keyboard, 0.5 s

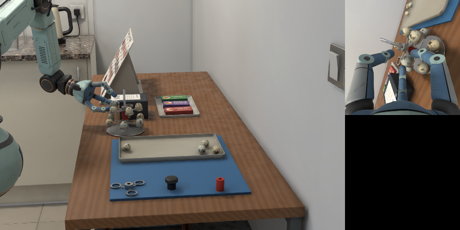R -225 533 1859, 91 26 -32, -22 97 13, 42, tips 0 -29 146, 25 14 146, -25 15 147. Base. Camera 637, 0 30 95, 100 1 0

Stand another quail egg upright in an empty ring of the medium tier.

> a1 r2 w1 k6 l8
